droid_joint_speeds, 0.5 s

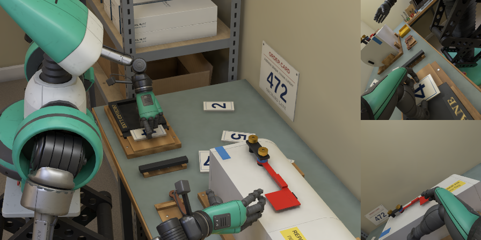R joints -16 28 32 132 87 -50 36, 434 -254 251, 33 90 -28, 94 -32 10, 96, tips 15 -12 123, 21 106 124, 4 106 125, -13 107 122, -28 104 102. L joints 107 109 -126 122 111 -58 -80, 281 340 36, 0 2 -100, -18 98 2, 33, tips 15 -14 111, 15 -79 111, 6 -46 63, -10 -43 56, -22 -42 51. Torso joints 246. Base. Camera 154 -1291 1157, 12 83 -55, 99 -15 -1

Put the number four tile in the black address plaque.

[0.00, 0.00, 0.00, 0.00, 0.00, 0.00, 0.00, 0.00, 0.000, 0.000, 0.000, 0.000, 0.000, 0.000, 0.000, 0.000, 0.000, 0.000, 0.000, 0.000, 0.000, 0.000, 0.000, 0.00, 0.00, -0.01, 0.00, 0.00, 0.01, 0.00, 0.81, 0.000, 0.000, 0.000, 0.000, 0.000, 0.000, 0.000, 0.000, 0.000, 0.000, 0.000, 0.000, 0.000, 0.000, 0.000, 0.000, 0.000, 0.000, 0.000]
